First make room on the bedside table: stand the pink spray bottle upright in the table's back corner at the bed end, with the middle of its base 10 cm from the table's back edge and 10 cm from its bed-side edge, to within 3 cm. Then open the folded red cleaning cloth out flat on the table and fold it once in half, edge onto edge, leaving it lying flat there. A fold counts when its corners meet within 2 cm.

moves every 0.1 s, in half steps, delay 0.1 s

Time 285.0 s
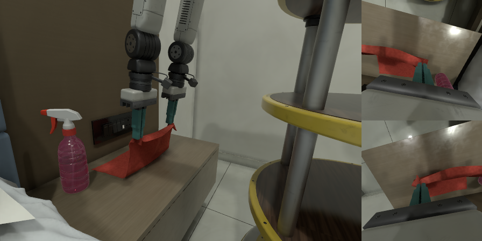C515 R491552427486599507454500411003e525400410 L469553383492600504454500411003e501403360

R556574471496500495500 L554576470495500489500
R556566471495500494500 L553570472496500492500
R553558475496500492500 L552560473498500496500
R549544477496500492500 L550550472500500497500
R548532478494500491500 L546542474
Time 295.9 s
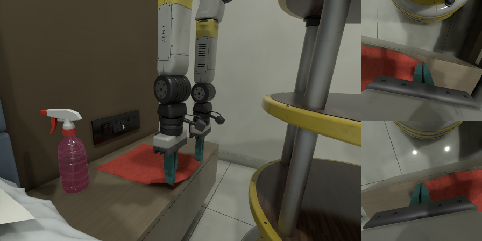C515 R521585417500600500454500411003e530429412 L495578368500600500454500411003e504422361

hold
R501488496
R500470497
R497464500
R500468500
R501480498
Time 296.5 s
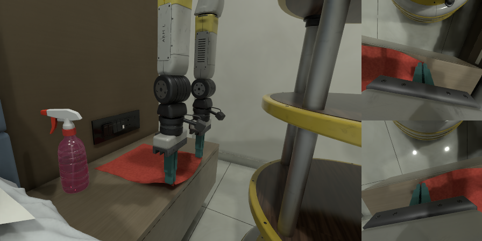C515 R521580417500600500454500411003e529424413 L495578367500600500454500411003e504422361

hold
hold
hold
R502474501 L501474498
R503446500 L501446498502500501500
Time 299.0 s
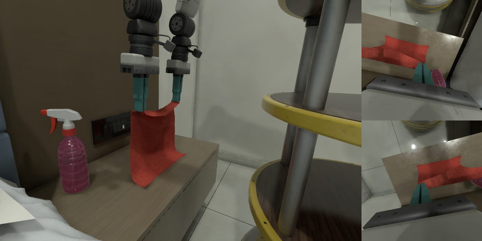C515 R493532432495600503454500411003e529383411 L467532382495600503454500411003e501384356

R444582529 L444582529
R450584525 L448582527
R471588513500500500500 L471586516500500500500
R500590500498500496500 L500590500498500496500
R536582482498500493500 L536582482496500495500
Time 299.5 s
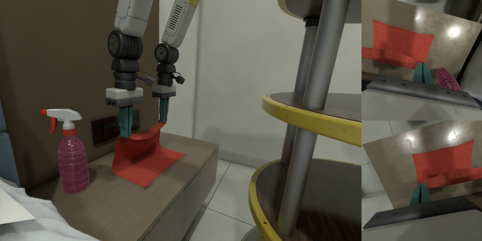C515 R483553437496600502454500411003e527407412 L457553387496600502454500411003e498408356

R562570469498500493500 L561572468496500495500
R569566466 L568568465498500496500
R562566469498500499500 L561566468
R547554477 L546552474
R530536482 L532536484
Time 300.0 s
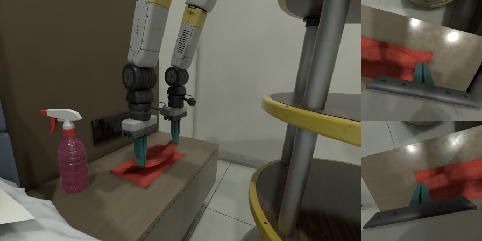C515 R498573429501600500454500411003e528423412 L472573380500600500454500411003e501424356

R514516491 L516516492
L507504498
hold
hold
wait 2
R514508488 L506506485
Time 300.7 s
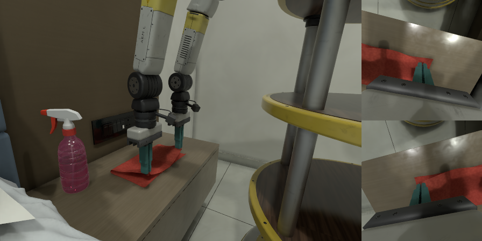C515 R500577428501600500454500411003e529426412 L475577378500600500454500411003e502427357

R524518478 L514516473
R518522479 L514522478
R508522486 L509522491
R499522492 L503522502
R496520495502500501509 L502520507500500500510
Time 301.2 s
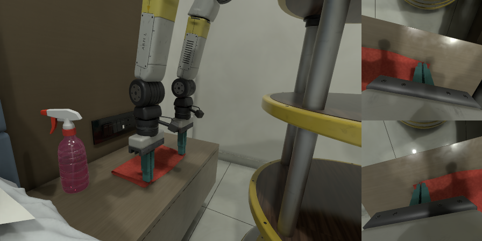C515 R503583424501600500454500411003e529431410 L477583375500600500454500411003e502432355

L502510504500500500509
R499502502500500500521 L500502500500500500521
R500500503 L500500497
R503500502 L499500494
R505498504 L498500493
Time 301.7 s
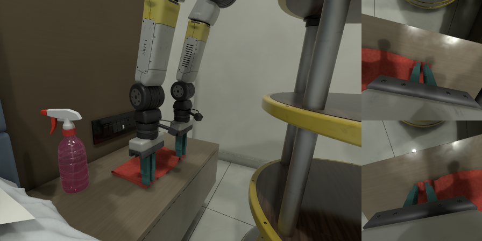C515 R503584424500600500454500411024e530433409 L477584375500600500453500412020e503434355

R505498506 L498500493
R505500506 L496500492
R505500506 L497500490
R504498505 L499500492
L499500494
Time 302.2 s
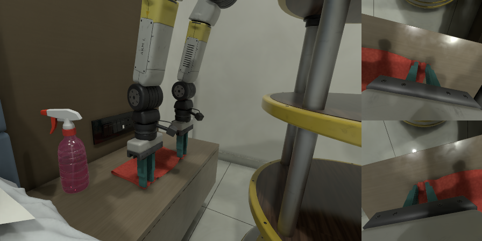C515 R504584425500600500454500411024e530433411 L476584373500600500453500412024e502434353

R502500501
hold
hold
R502476501500500500507 L501476496500500500507
R503450500500500500530 L501450496500500500530
R502424497 L502426497
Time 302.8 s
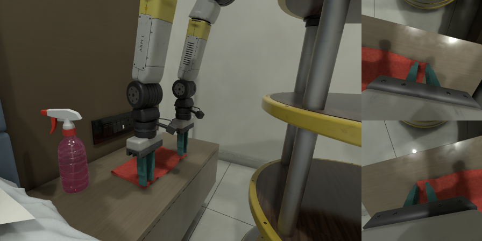C515 R504581426500600500454500411024e530431411 L476581373500600500453500412024e501432353

R506410495500500500540 L508410496500500500540
R508402496500500500540 L508402496498500499540
R509408494500500500540 L508406496498500499539
R508428496500500500525 L508428496
R505450496 L507452498
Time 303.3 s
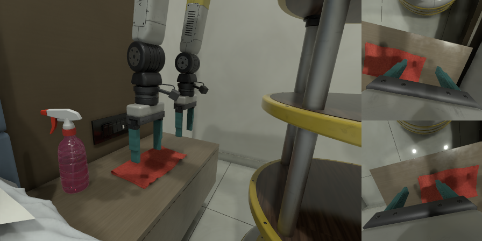C515 R506557425500600500454500411091e527406413 L477557372500600500453500412090e498407356

R503474500 L504474498
hold
hold
hold
R501498498
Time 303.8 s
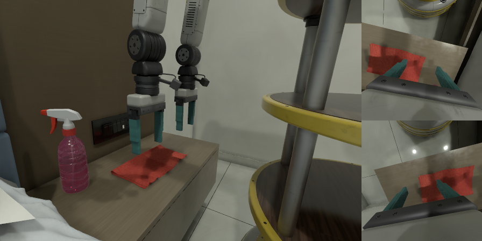C515 R506553425500600500454500411090e527399413 L478553372500600500453500412090e498400356

hold
hold
hold
hold
hold
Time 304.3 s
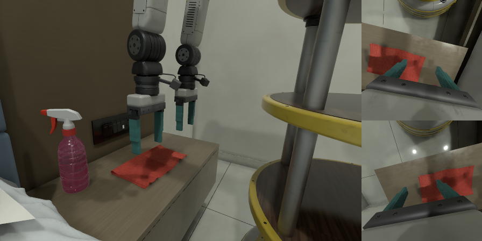C515 R506552424500600500454500411090e527399413 L478553372500600500453500412090e498400356

done
